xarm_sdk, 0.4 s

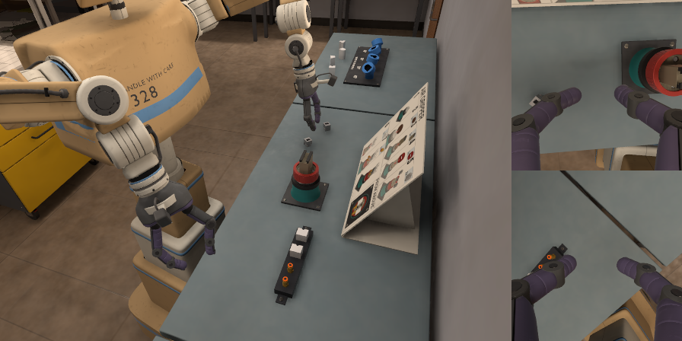R 452 -330 255, 41 -4 -91, -59 -77 -23, 39, tips 0 -28 146, 0 28 147. L 419 267 180, 25 -3 -97, 17 -98 7, 31, tips 0 25 145, 0 -23 145. Base. Camera 788 -593 780, -44 63 -64, 85 52 -7
right.set_servo_cartesian([452.1, -329.9, 254.8, -165.9, -20.1, -42.4])
right.set_gripper_position(264)
right.move_thumb(0.0, -28.2, 146.1)
right.move_index(0.0, 27.6, 146.6)
left.set_servo_cartesian([418.7, 266.6, 179.7, 175.9, -13.9, 10.9])
left.set_gripper_position(212)
left.move_thumb(0.0, 25.3, 144.8)
left.move_index(0.0, -22.7, 145.1)
base.move(0.0, 0.0, 0.0)

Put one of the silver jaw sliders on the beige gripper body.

right.set_servo_cartesian([452.3, -329.9, 254.7, -165.9, -20.2, -42.4])
right.set_gripper_position(265)
right.move_index(0.0, 27.9, 146.6)
left.set_servo_cartesian([399.5, 347.3, 172.6, 167.3, -13.1, 53.5])
left.set_gripper_position(218)
left.move_thumb(0.0, 25.2, 145.8)
left.move_index(0.0, -24.7, 146.2)
base.move(-0.2, 0.0, 0.0)
